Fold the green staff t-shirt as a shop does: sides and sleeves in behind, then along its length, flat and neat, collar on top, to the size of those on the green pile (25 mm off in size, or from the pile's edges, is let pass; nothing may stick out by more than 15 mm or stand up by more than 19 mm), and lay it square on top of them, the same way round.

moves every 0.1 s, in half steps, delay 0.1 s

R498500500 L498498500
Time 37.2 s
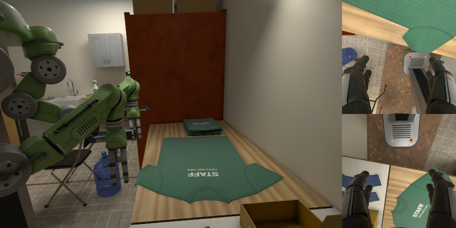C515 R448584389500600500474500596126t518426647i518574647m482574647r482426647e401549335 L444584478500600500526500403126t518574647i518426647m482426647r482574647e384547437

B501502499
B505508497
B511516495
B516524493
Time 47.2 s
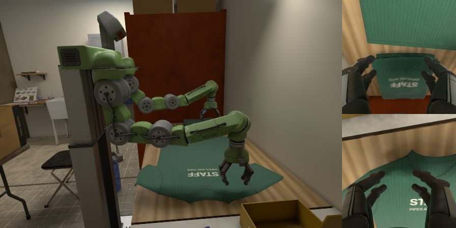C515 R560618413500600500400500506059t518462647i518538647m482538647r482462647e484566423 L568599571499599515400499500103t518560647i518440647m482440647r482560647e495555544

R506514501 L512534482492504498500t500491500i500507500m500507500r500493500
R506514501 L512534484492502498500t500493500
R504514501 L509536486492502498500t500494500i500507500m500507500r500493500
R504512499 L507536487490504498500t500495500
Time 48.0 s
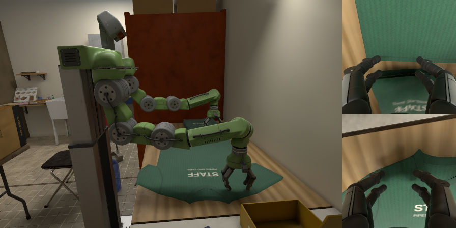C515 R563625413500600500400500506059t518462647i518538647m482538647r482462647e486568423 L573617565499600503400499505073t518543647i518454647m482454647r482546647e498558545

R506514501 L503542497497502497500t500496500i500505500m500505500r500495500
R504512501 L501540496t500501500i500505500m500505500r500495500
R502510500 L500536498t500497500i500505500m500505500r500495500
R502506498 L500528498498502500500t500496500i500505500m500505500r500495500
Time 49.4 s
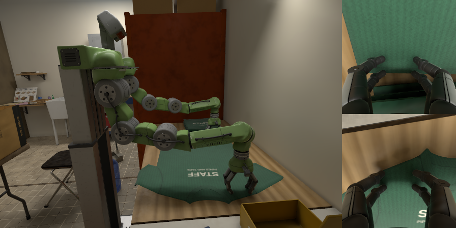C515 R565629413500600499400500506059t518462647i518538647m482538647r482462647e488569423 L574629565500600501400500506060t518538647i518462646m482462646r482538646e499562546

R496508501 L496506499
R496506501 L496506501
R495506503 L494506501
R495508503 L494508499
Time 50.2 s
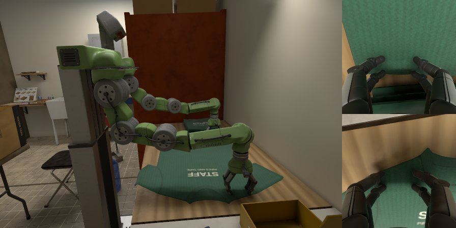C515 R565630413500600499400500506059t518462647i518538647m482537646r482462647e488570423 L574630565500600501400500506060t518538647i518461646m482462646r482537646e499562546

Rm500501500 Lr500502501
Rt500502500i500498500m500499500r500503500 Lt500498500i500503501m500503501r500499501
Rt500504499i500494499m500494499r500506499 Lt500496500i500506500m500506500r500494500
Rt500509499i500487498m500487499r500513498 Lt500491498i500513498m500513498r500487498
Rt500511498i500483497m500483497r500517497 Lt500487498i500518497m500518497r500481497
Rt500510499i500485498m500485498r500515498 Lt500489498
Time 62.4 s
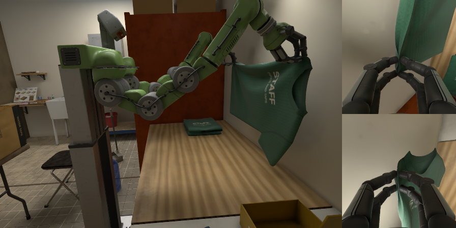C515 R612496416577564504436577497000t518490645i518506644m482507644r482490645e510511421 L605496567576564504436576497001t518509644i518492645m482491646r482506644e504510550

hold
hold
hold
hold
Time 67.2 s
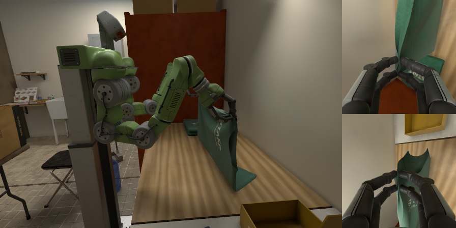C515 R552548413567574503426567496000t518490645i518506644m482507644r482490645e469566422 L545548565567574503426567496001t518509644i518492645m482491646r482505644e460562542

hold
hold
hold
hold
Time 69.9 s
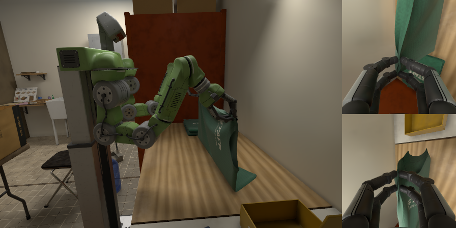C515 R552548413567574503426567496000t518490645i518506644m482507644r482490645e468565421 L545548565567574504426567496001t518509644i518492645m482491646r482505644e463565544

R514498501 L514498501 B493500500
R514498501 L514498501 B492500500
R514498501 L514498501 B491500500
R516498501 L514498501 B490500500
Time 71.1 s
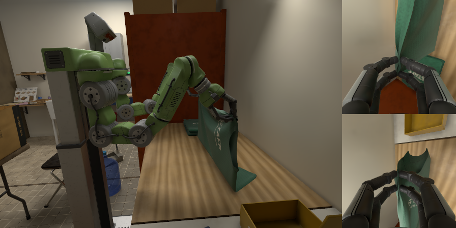C515 R552548413567574503426567496000t518490645i518506644m482507644r482490645e464563420 L545548565567574503426567497001t518509644i518492645m482491646r482505644e458562545

R528498502 L528496502 B484500500
R530498502 L531498500 B483500500
R530496502 L530498502 B483500500
R531498500 L530498502 B482500500
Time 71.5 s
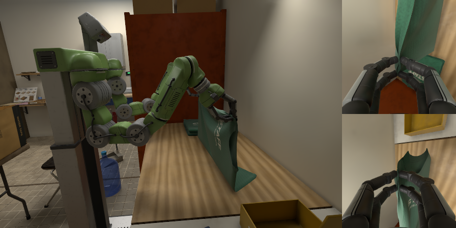C515 R552548413567574503426567496000t518490645i518506644m482507644r482490645e462561420 L545548565567575503426567496001t518509644i518492645m482491646r482505644e456560545

R531498500 L530498502 B483500500
R530498502 L531498500 B482500500
R532498503 L532498503 B482500500
R532498503 L532498503 B482500501
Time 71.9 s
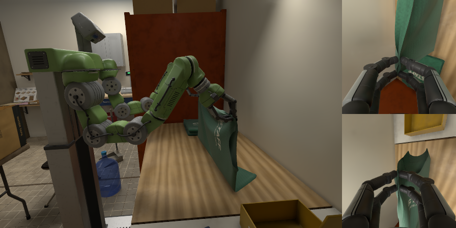C515 R552548413567574503426567496000t518490645i518506644m482507644r482490645e459559419 L545548565567575503426567496001t518509644i518492645m482491646r482505644e453558545

R531496500 L530496502 B482500501
R533498501 L532496503 B482500500
R533498501 L532496503 B482500500
R530498502 L531498500 B483500500
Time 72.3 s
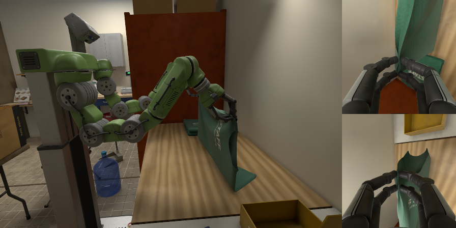C515 R552548413567574503426567496000t519490645i518506644m482507644r482490645e457556419 L544548565567575503426567496001t518509644i518492645m482491646r482505644e450555545

R530498502 L531498500 B483500500
R530496502 L530498502 B483500500
R528498502 L528498502 B483500500
R526498502 L526498502 B484500500
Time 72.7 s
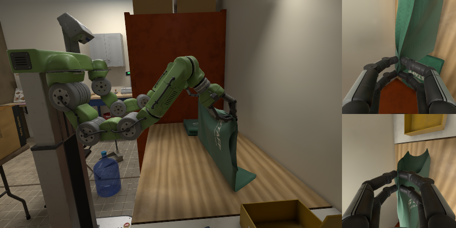C515 R552548413567574503426567496000t519490645i518506644m482507644r482490645e454554419 L544548565567575503426567496001t518509644i518492645m482491646r482505644e447552545

R526498502 L526496502 B484500500
R526496502 L526496502 B485500500
R526498502 L526498502 B486500500
R524498501 L524498501 B487500500
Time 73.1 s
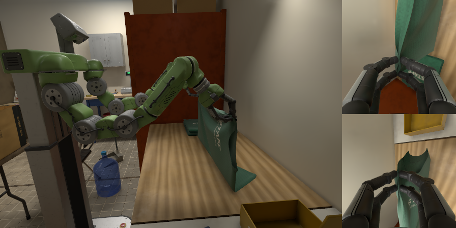C515 R552548413567574503426567496000t519490645i518506644m482507644r482490645e451551419 L544548565567574503426567496001t518509644i518492645m482491646r482505644e444549545

R522498501 L522498503 B487500500
R520496500 L520498502 B487500500
R518498502 L518496502 B488500500
R516498501 L516496501 B489500500
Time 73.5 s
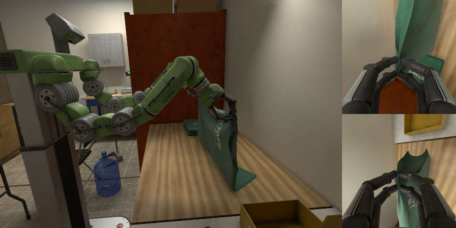C515 R552548413567574503426567496000t519490645i518506644m482507644r482490645e448548419 L544548565567575503426567496001t518509644i518492645m482491646r482505644e442546545

R515498499 L515498499 B490500500
R514498501 L515500499 B491500500
R512498501 L512498501 B492500500
R510498500 L512496501 B493500500
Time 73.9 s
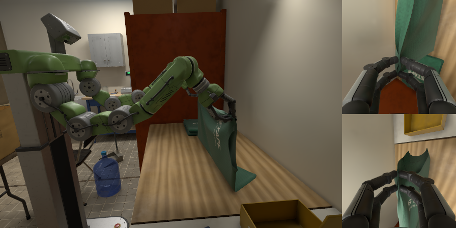C515 R551548413567574503426567496000t519490645i518506644m482507644r482490645e447546418 L544548565567574503426567496001t518509644i518492645m482491646r482505644e440544545

R508498500 L508498500 B494500500
R506498501 L506496501 B496500500
R504496501 L504498501 B497500500
R502498500 L502500500 B497500500
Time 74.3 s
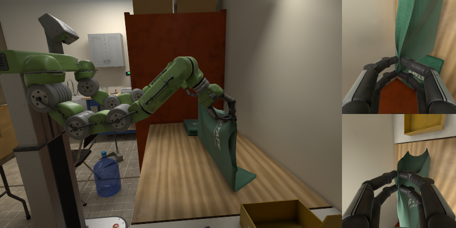C515 R551548413567574503426567496000t519490645i518506644m482507644r482490645e446545418 L544548565567574503426567496001t518509644i518492645m482491646r482505644e439543545

R502500500 Le510502502
R498498500
hold
hold
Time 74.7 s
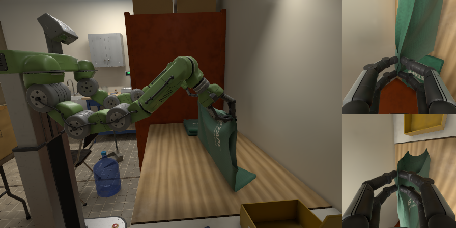C515 R551548413567574503426567496000t519490645i518506644m482507644r482490645e445545418 L544548565567574504426567496001t518509644i518492645m482491646r482505644e439543545

L498498500
hold
hold
hold
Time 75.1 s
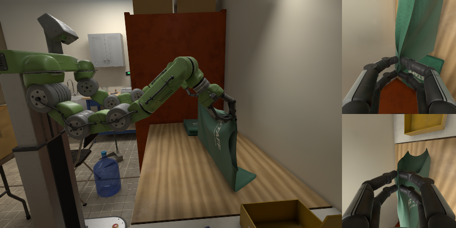C515 R551548413567574503426567496000t519490645i518506644m482507644r482490645e445545418 L544548565567574504426567496001t518509644i518492645m482491646r482505644e439543545

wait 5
R494500499 L494500499
R492502498 L492502498
R488506499 L490506500
R484510499 L486508499
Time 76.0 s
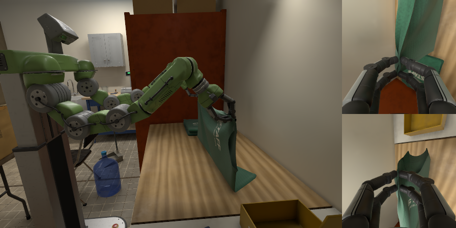C515 R550549413567574503426567496000t519490645i518506644m482507644r482490645e445546418 L543549565567574504426567496001t518509644i518492645m482491646r482505644e438544545

R480514498 L480514500
R476518497 L476516499
R470522498 L470522498
R466526497 L466526497
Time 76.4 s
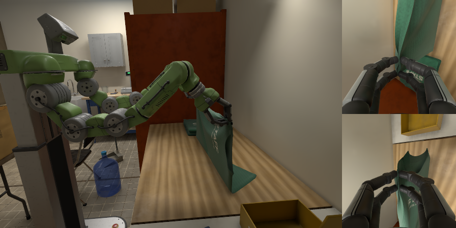C515 R546553413567574503426567496000t519490645i518506644m482507644r482490645e441552418 L539553565567574504426567496001t518509644i518492645m482491646r482505644e435550544

R462530496 L462532496
R458534495 L460534497
R456538495500500502500 L456536497500500502500
R456538497 L456538497
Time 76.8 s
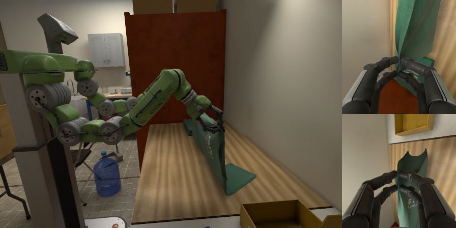C515 R537561412567574503426567496000t519490645i518506644m482507644r482490645e435561418 L529561564567574504426567496001t518509644i518492645m482491646r482505644e428559543

R456538497 L456540497
R454540496 L453540498500500502500
R454538496500500502500 L454538496
R454538496 L456538497500500502500
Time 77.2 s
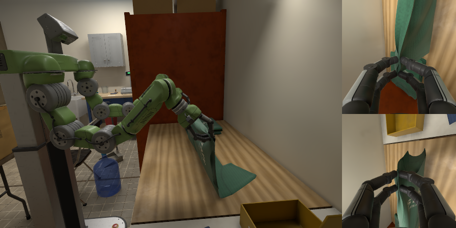C515 R529568412567574502426567496000t519490645i518506644m482507644r482490645e426569419 L521568563567575504426567496001t518509644i518492645m482491646r482505644e420567542

R456538497 L456538497
R456540497502500502500 L456538497500500502500
R454540496 L456540497
R454540494500500502500 L456540497500500502500
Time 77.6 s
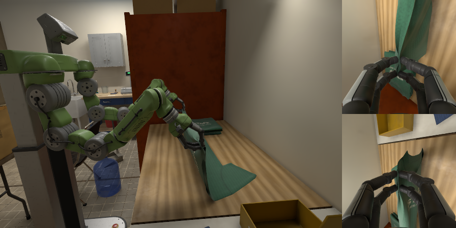C515 R518578411566575503425566496000t519490645i518506644m482507644r482491645e417577419 L511578563566575504425566496001t518509644i518492645m482491646r482505644e412575540

R456538497499500504500 L454538496500500502500
R456538497 L453538498
R456538497 L456538497499500504500
R454540496500500502500 L456540497
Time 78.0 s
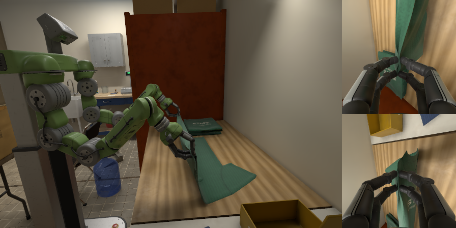C515 R510585411565576503424565496000t519490645i518506644m482507644r482491645e408583420 L503585562565576504424565496001t518509644i518492645m482491646r482505644e403581538

R454540494 L456540497
R456540495500500502500 L455540499500500502500
R456538497501500504500 L456538497499500504500
R456538497 L454538496
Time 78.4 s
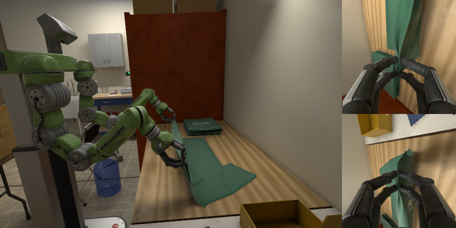C515 R501594410564577503423564496000t519490645i518506644m482507644r482491645e398588421 L494594562564577503423564496001t518509644i518492645m482491646r482505644e394586535

R456540497499500504500 L454538496501500504500
R454540496499500504500 L456540497
R454538496499500504500e474508505 L456538497499500504500e464524486
R456538497499500504500e451510508 L455538499499500504500
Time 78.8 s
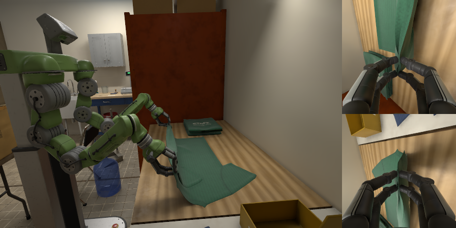C515 R492602409562579502421562496000t519490645i518506644m482507644r482491645e389592423 L485602561562579503422562496001t518509644i518492645m482491646r482505644e385591532

R456540497e449508507 L455538499499500504500
R456540497499500504500 L456538497499500504500
R456540497 L454540496499500504500
R456538497501500504500 L456540497501500504500
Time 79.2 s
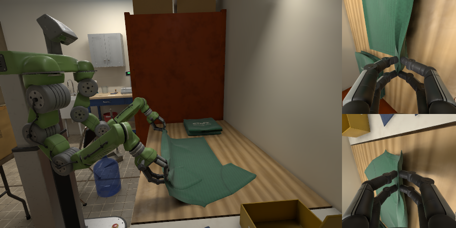C515 R483611409560580502420560496000t519490645i518506644m482507644r482491645e378594425 L476610561560580503420560496001t518509644i518492645m482491646r482505644e376594529

R456540497501500504500 L458540497501500504500
R456540497499500504500 L457540499499500504500
R456540497499500504500 L457538499499500504500
R460536497499500504500 L458536497499500504500
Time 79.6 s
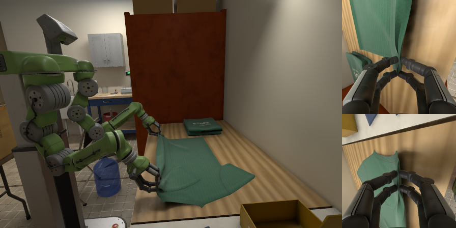C515 R474619408558582502418558496000t519490645i518506644m482507644r482491645e369595428 L467619560557582503418557496001t518509644i518492645m482491646r482505644e368596525

R464534496 L462534496
R466530497500500502500 L466532497499500504500
R470526498502500502500 L472526498
R476522499499500504500 L476522499502500502500
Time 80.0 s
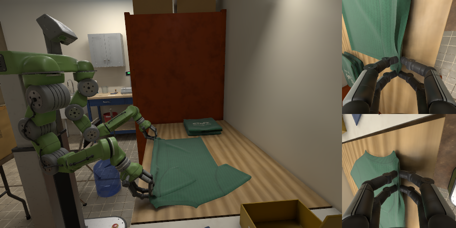C515 R467626408556583502417556496000t519490645i518506644m482507644r482491645e362596430 L460626560555583503417556496001t518509644i518492645m482491646r482505644e362597521

R480518500 L480518500
R484512499 L484514499500500502500
R488508497 L490508500
R492506498 L492504500
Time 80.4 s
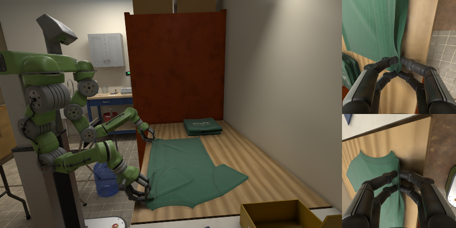C515 R464629408555583502417555496000t519490645i518506644m482507644r482491645e359596431 L457629560555584503416555496001t518509644i518492645m482491646r482505644e359597519

hold
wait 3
R500500500 L500500500
R502500500 L500502500
L500502500
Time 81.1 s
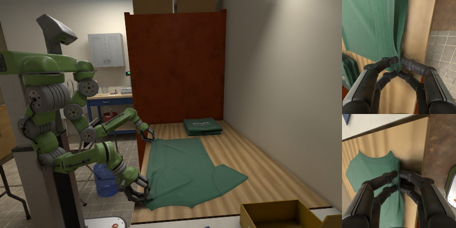C515 R464629408555584502417555495000t519490645i518506644m482507644r482491645e359596431 L456629560555584503416555496001t518509644i518492645m482491646r482505644e359597519

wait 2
Rt500520489r500530482 L500498500i500530482
R498498500t500514493i500480490m500480489r500523488 Lt500486493i500522488m500523486r500481489
R498496500t500502499i500497498m500496498r500506497 L500496500t500498499i500505497m500506496r500498498
Rt500495501i500508502m500507502r500495501 L498496500t500505502i500494501m500495500r500508502
